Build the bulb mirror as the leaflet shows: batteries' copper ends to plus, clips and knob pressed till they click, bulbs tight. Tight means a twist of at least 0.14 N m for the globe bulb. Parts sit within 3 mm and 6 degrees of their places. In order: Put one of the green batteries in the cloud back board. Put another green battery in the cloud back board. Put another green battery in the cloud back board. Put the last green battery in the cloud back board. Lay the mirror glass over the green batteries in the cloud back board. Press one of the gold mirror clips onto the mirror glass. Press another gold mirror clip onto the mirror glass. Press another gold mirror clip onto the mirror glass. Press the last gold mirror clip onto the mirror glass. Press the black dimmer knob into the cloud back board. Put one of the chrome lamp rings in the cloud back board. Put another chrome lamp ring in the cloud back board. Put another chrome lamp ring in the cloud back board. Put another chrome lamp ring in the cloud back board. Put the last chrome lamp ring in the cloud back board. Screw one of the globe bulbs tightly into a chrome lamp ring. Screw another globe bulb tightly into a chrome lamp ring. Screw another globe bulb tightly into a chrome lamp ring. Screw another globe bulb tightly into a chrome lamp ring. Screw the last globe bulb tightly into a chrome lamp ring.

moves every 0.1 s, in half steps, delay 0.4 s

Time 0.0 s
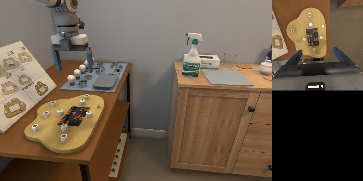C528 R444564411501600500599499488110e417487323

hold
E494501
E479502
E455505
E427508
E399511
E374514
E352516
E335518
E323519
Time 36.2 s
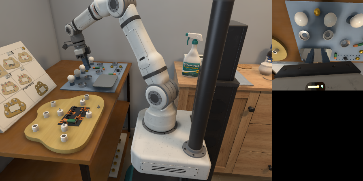C528 R429598511523597499500501600024e485509456

R496504643501494502500
R495512637501496502500
R496540604
R498566566503498501500
R498570531
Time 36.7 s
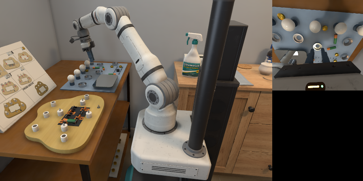C528 R427598547522598500496501600024e478524476

R498554512
R498530501
hold
hold
hold
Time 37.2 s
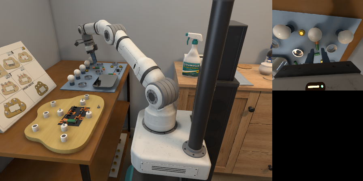C528 R427610566521598501494501600024e473545492

R503512497
R505522496500498500500
R505526496
R502522499
R500514500
hold
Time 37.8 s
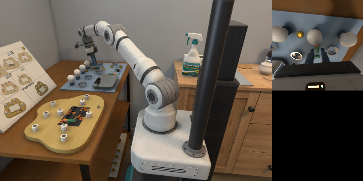C528 R427613566521598501494500600024e473546492

hold
R500498500501500502476
R500500500
hold
hold
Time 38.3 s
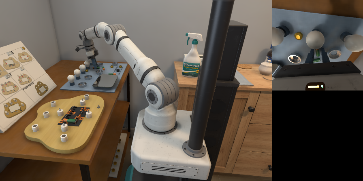C528 R427618565521598501493500600024e473545492

hold
hold
R500478500
R500454500
R501418493
R502404480
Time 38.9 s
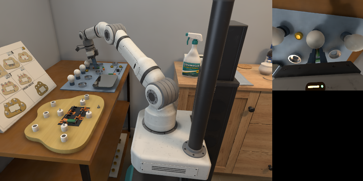C528 R427618565520598502493500600013e473545492

R502420438499502498500
R503454394499504498500
R504482366499506498500
R506492361498506501500
R506500361498506501500
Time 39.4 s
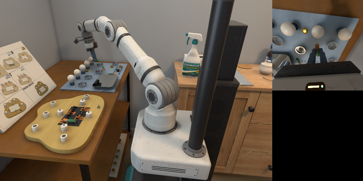C528 R427601563520598502493499600013e474540490

R506500361
R506498361499504498500
R507500362497506499500
R506500361497506499500
R506500361498506501500
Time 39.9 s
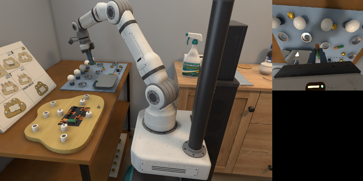C528 R429598529521598501498499600013e482517469

R504498361500506500500
R505500363
R503500364497504499500
R504500361497506499500
R504498361498506501500
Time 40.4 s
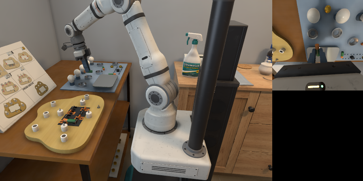C528 R431598494521598500502499600013e490504449

R504498361498506501500
R502500362
R502500362497504499500
R502498362497506499500
R504502366
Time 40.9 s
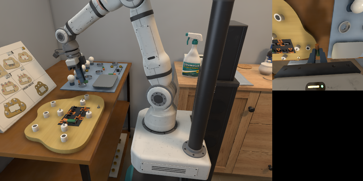C528 R432598459521598500506499600013e499498434

R502522388498504501500
R500544418500504500500
R499552457
R497546484
R497526499
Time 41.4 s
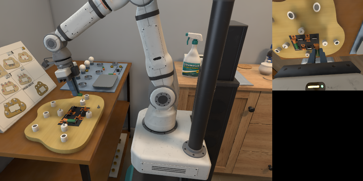C528 R434598425521598498510500600013e504496425

R498510501
hold
hold
hold
R500502500
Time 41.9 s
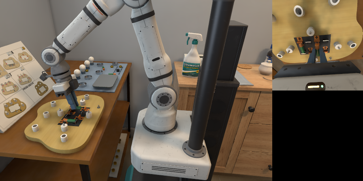C528 R434608417521598498511500599013e499498422

R500506500
R500516500
R501524502
R501526502
R500522500
R500512500
hold
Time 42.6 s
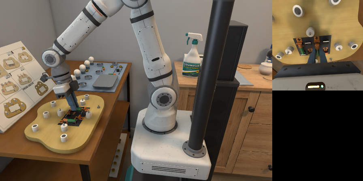C528 R434611417521598498511500599013e498498422

hold
R500500500
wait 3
R500500500500500500510
R500502500500500500507
hold
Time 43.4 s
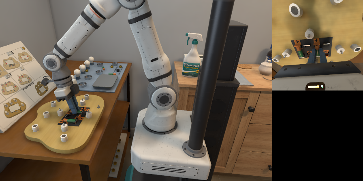C528 R434614417520598498511500599013e496499422

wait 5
R500478500
R499454503
R501428517498504501500
R503422538497510499504
R504444576499518498500
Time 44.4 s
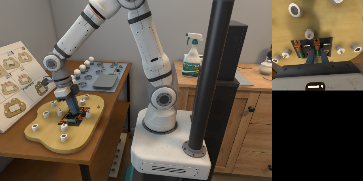C528 R434614417520598498511500599020e496499422

R506476611501526497500
R508496631501532497500
R510500635499532498500
R509500633499532498500
R508502636501532497500
